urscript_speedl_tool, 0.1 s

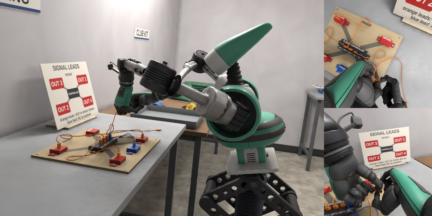R -129 298 1427, -53 70 -48, -75 -12 65, 7, tips 18 31 106, 18 60 108, 6 45 63, -10 43 56, -22 42 51. L -121 293 1430, 41 68 60, 50 -72 48, 0, tips 17 -38 106, 19 -57 108, 6 -44 65, -10 -40 58, -21 -40 53. Base. Camera 419, 1 19 98, 100 -8 0

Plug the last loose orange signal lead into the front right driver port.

speedl(in_tool([0.000, 0.000, 0.000, 0.00, 0.00, 0.00]), a=5) # right
rq_move(206) # right
set_thumb([-0.010, -0.060, -0.011]) # right
set_index([-0.011, 0.050, 0.000]) # right
set_middle([0.000, -0.010, 0.040]) # right
set_ring([0.000, 0.000, 0.010]) # right
set_little([0.000, 0.000, 0.000]) # right
speedl(in_tool([0.000, 0.000, 0.000, 0.00, 0.00, 0.00]), a=5) # left
rq_move(254) # left
set_thumb([0.000, 0.000, 0.000]) # left
set_index([0.000, 0.000, 0.000]) # left
set_middle([0.000, 0.000, 0.000]) # left
set_ring([0.000, 0.000, 0.000]) # left
set_little([0.000, 0.000, 0.000]) # left
set_base([0.000, 0.000, 0.00])
